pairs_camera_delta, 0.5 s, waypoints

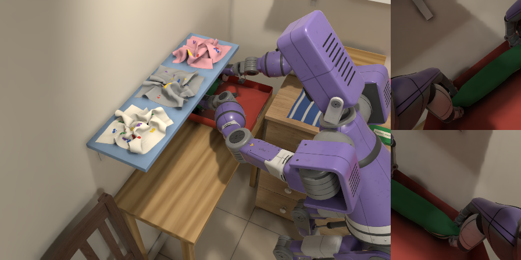R 99 -235 1767, -31 51 80, -83 -55 3, 13, tips 15 34 123, 21 62 125, 4 63 125, -13 62 122. L 4 -97 1646, -28 47 84, 77 63 -10, 16, tips 15 -31 124, 21 -63 125, 4 -63 125, -12 -64 122. Base. Camera 1168, -4 -68 -73

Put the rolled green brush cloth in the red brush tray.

R: position x=+0 y=-2 z=-2 rotation rx=-1.9 ry=+2.8 rz=-2.4 grip=+16 thumb thumb_x=+0 thumb_y=-10 thumb_z=+1 index index_x=+0 index_y=+8 index_z=+1 middle middle_x=+0 middle_y=+7 middle_z=+1 ring ring_x=+0 ring_y=+8 ring_z=+0 | L: position x=+1 y=-1 z=-1 rotation rx=-2.2 ry=+2.7 rz=-2.4 grip=+17 thumb thumb_x=+0 thumb_y=+12 thumb_z=+0 index index_x=+0 index_y=-7 index_z=+0 middle middle_x=+0 middle_y=-8 middle_z=+0 ring ring_x=+0 ring_y=-7 ring_z=+0 | base forward=+0 left=+0 turn_left=+0.0
